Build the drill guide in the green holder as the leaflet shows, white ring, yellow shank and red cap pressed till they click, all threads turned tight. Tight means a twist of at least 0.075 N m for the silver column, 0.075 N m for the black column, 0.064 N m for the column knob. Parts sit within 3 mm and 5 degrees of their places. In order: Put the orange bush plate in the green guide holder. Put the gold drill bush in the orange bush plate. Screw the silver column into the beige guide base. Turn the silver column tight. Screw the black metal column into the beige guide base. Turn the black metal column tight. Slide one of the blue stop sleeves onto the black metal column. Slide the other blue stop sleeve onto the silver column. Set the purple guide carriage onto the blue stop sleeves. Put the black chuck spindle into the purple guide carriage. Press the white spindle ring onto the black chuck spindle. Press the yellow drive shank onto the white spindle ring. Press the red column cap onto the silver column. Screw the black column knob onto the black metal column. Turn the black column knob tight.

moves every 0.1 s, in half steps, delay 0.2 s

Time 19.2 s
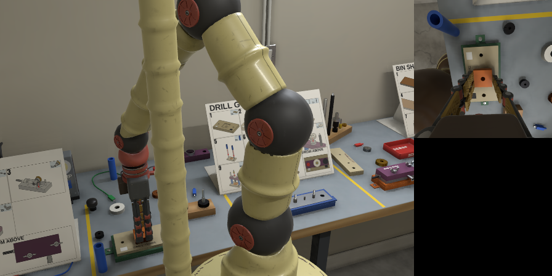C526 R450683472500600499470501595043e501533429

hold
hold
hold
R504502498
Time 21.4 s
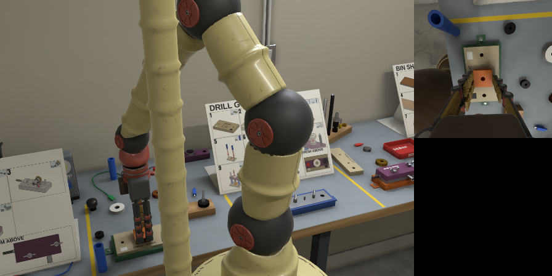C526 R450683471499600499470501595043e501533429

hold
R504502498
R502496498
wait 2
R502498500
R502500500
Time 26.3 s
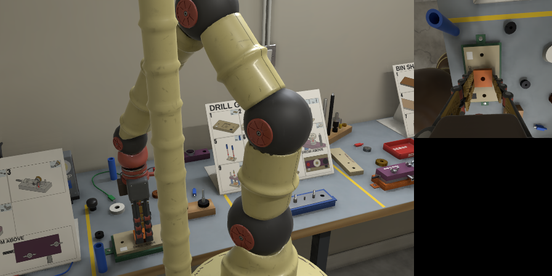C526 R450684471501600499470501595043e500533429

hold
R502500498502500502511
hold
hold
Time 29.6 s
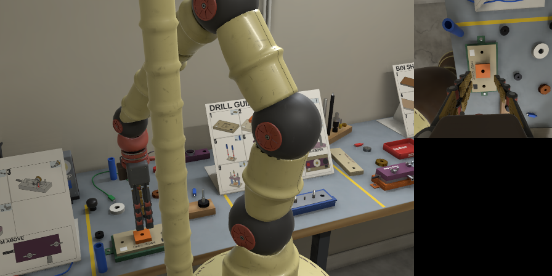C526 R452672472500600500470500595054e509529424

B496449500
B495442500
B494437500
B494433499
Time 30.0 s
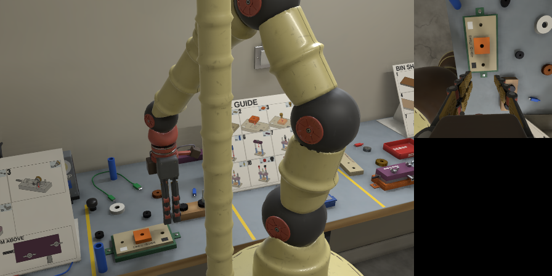C526 R472672478500600500470500595054e526529429

B494432499
B494434500
R500498498 B495438500
B495443500
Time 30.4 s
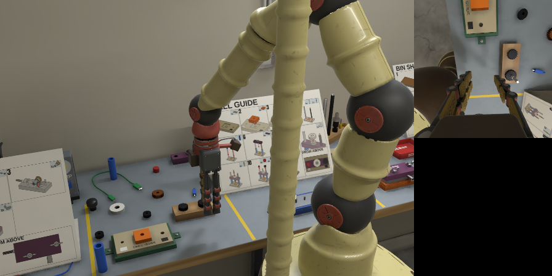C526 R499672487500600500470500595054e552529437

B496450500
B496459500
B497469500
B498480500
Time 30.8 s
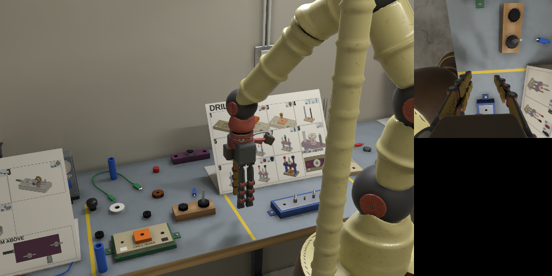C526 R521672494500600500470500595054e575529445

hold
hold
hold
R502486498 B500500500
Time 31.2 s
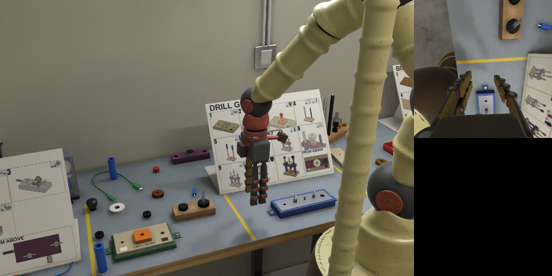C526 R528672496499600500470500595054e584529448

R512472503502500502500
R537468514510498508500
R563472527519496515500
R582476538525496517500
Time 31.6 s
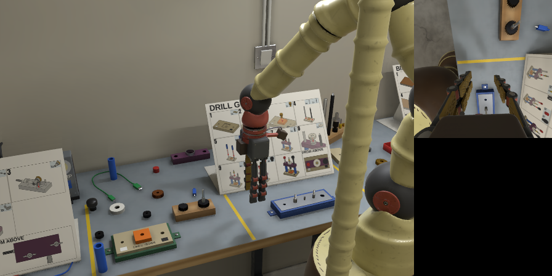C526 R528669497499600501470498595054e586529446

R592476547527496513500
R596478551524494507500
R595478555520494501500
R593478557514496495500
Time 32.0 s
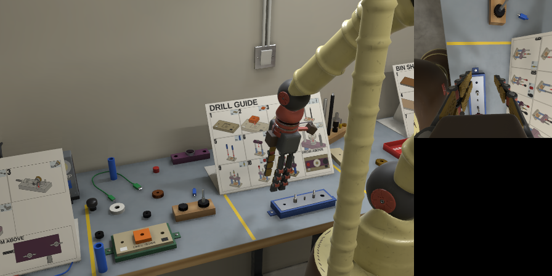C526 R546664505487597518468479592054e601527433

R593478559510496491500
R593478563509496488500
R593478565507498486500
R591478567505498486500
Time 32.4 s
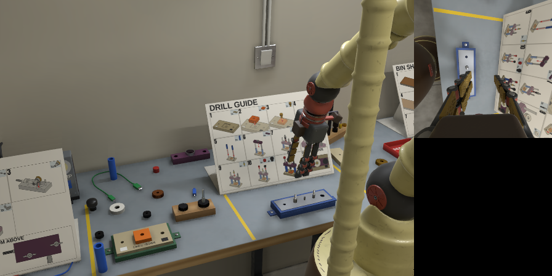C526 R565660517488596526463471588054e604527425

R589478568505496486500
R587478572505496488500
R582478574505496488500
R580478578505496488500
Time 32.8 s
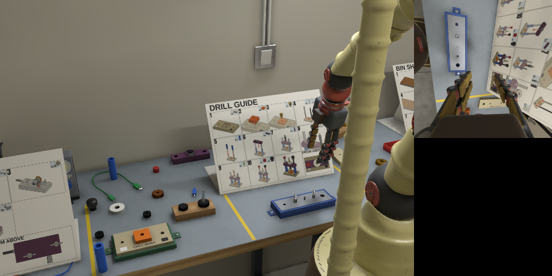C526 R583656532494596529458472586054e601527429

R576478580505496488500
R574478582504496490500
R572478584504496490500
R568482587504496490500
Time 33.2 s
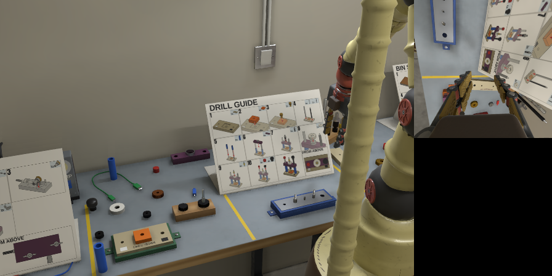C526 R600651549499595531454472584054e600526440

R564486591504496492500
R559496593504496492500
R557506595504496492500
R553512595504494494500
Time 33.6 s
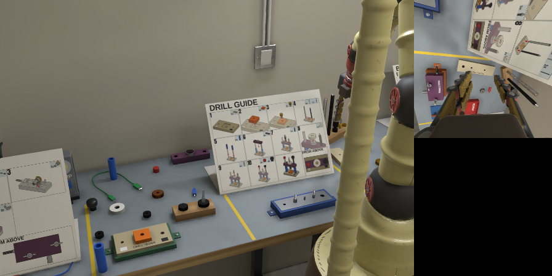C526 R612649565503595532450473582054e602528454

R551512597504494494500
R547510598504496494500
R541510600504496494500
R537512602502494494500
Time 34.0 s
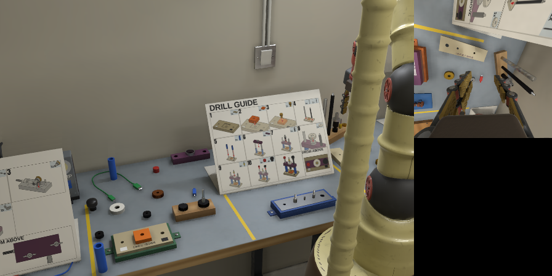C526 R625651588505594534445474580054e606533473

R535512602500494494500
R533512602494496496500
R529512602486496497500
R523512593480496497500
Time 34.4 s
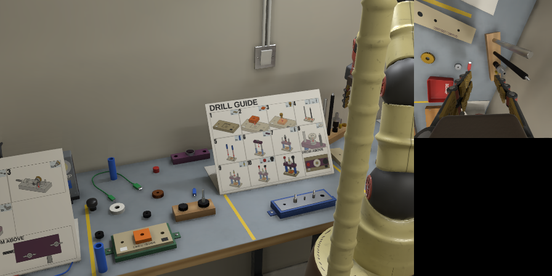C526 R633654610507594533441477578054e611541491

R518510581478496499500
R513508569478496499500
R511512557482496499500
R508518548482498499500
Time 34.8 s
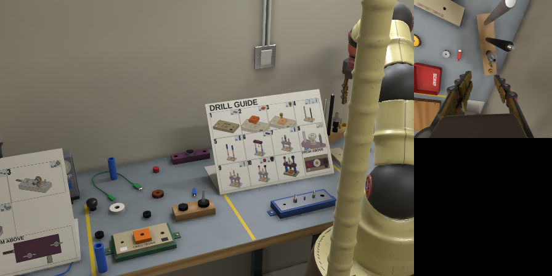C526 R638657630507598517439490578054e615558514

R504522532488498499500
R501526512494500500500
R498518498500500500500
hold
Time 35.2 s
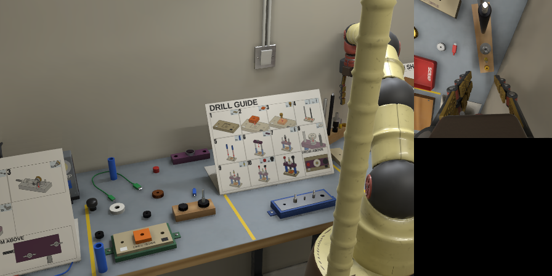C526 R640662639507600506437500578054e617579531

R498496496
hold
hold
hold
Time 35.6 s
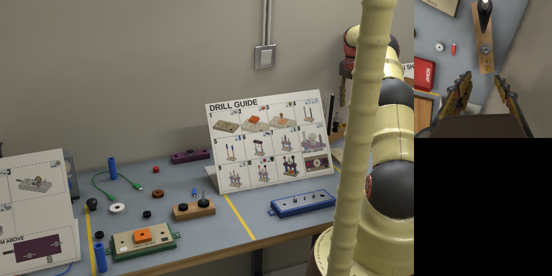C526 R640663639507600506437500578054e618580531

hold
R496494494
Re496536504
R496496496
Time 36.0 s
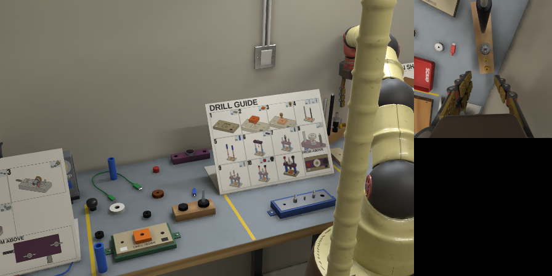C526 R640664639507600506437500578054e618581531

Re498538506
Re498534506
hold
hold
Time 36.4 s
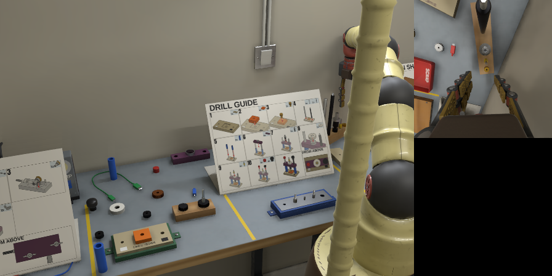C526 R640664639507600506437500578054e617582531

R496506500500500500480
R494518506
R491542512
R491558514
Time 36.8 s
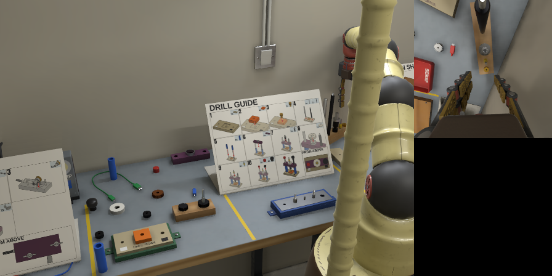C526 R639665639507600506437500578054e617583531

R494566506
R498558500
R500540496
R500526494
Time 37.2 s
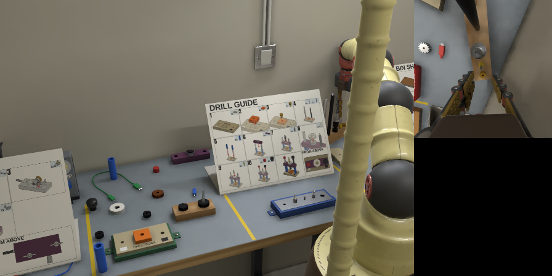C526 R638678642507600505437500578038e617591535

R498512494
hold
hold
hold
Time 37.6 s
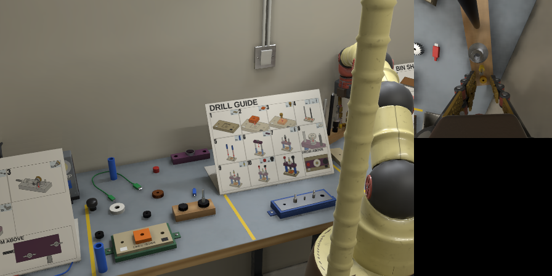C526 R638684642507600506437500578034e617593535

R498494496500500500478
hold
hold
hold
hold
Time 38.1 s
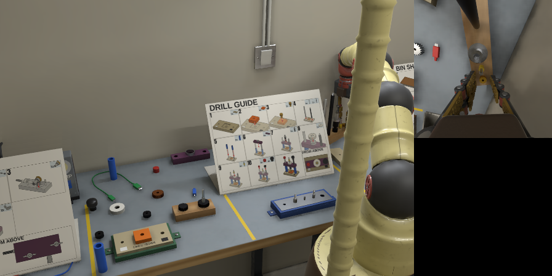C526 R638683642507600506437500578032e617593535

hold
hold
hold
R500496496502500500494
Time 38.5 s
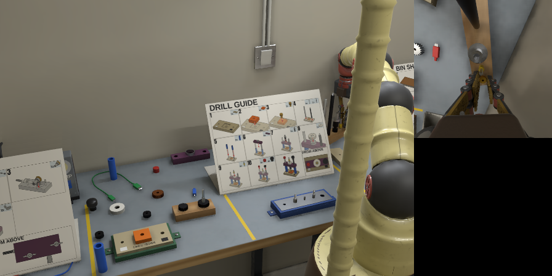C526 R638683642507600506437500578016e617593535

hold
hold
hold
hold
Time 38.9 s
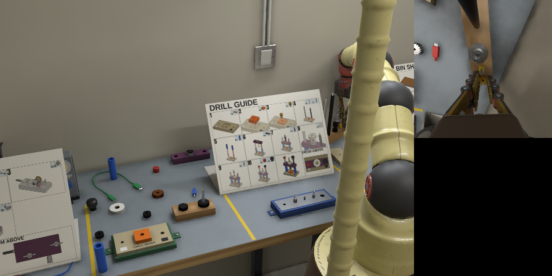C526 R638683642507600506437499578016e617592535

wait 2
R498478498
R498456498
R498432496
R500422490502500498500
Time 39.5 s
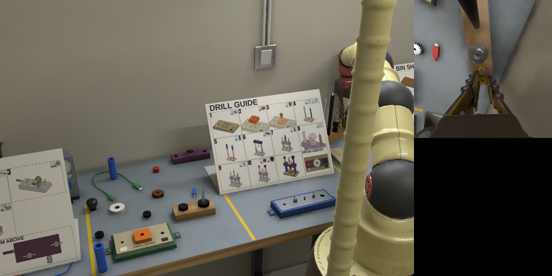C526 R638683642507600506437499578016e617592535

R501426476508498498500
R500432460514496499500
R501436448516494499500
R499444438518494499500
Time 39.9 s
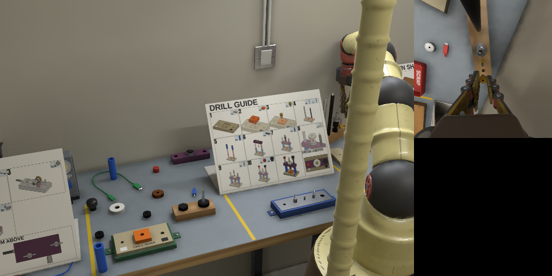C526 R638669641507599509437498578016e617582531

R498460426520494499500
R496470416522492497500
R489478399520490497500
R478490381516488497500
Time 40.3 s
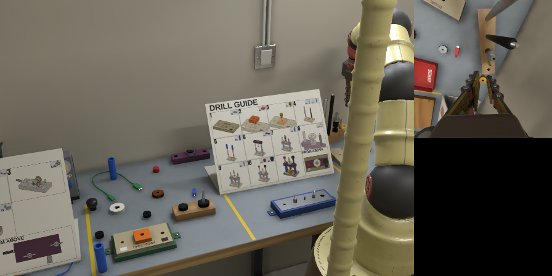C526 R638658628508597524434487574016e615560512

R466498370508488496500
R458498368498488498500
R450500373492488500500
R442502377492488500500
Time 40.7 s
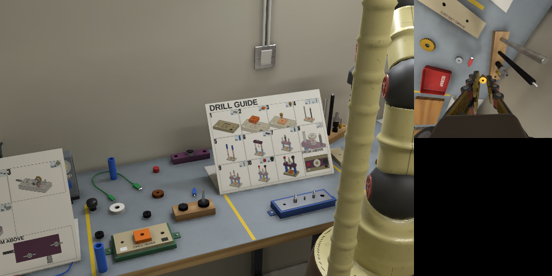C526 R634656604508592537427480566016e611544486

R434502381492488500500
R426498384494488500500
R419498388494486502500
R413500394494486504500
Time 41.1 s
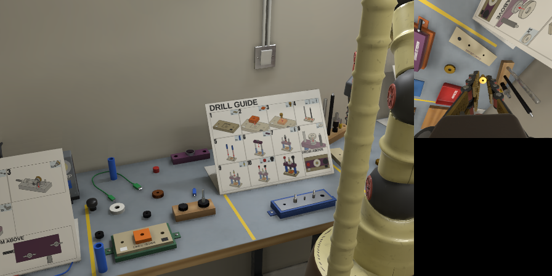C526 R624657581506593536422482560016e605536466

R409500399492486504500
R405502403492486506500
R400502407492486506500
R398502409492486506500
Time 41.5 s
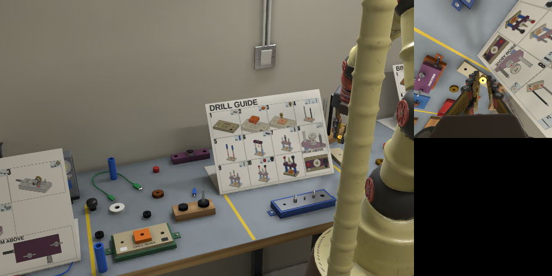C526 R604657555502594533416484552016e600532446

R394502413492486508500
R392502419492486510500
R390500422492486510500
R386500424494486510500
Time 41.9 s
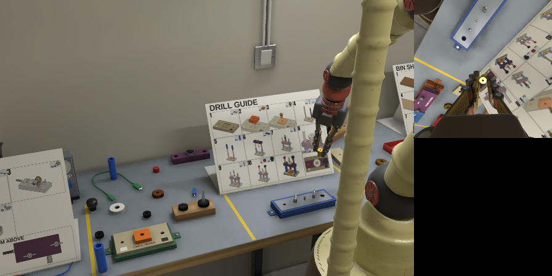C526 R583659535497596529412483545016e600531432

R384500426494486510500
R383500430494486510500
R381500432494484510500
R379500434494484510500
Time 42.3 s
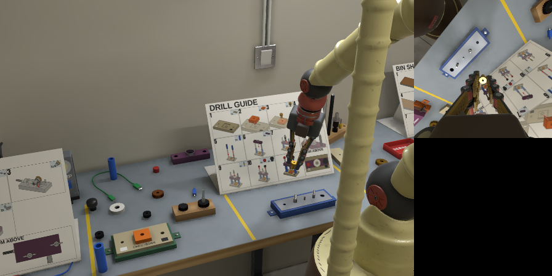C526 R559660519490596526409481537016e604531427

R379500436494486510500
R377500438494486510500
R375500440494486510500
R375500442494486510500
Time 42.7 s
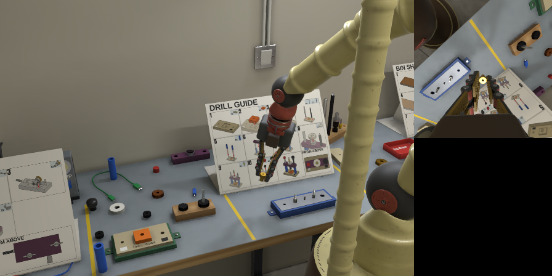C526 R537661507484596522407478529016e603531431

R375500444495486512500
R373498446495486512500
R373498446496486510500
R372500448498486506500
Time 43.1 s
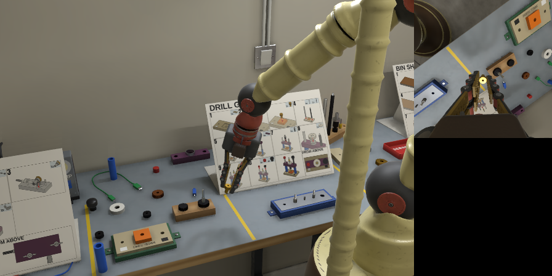C526 R507662493477596517406474519016e594531438

R372500450498486500500
R370500450497486490500
R374504452495488478500
R378510456495490470500
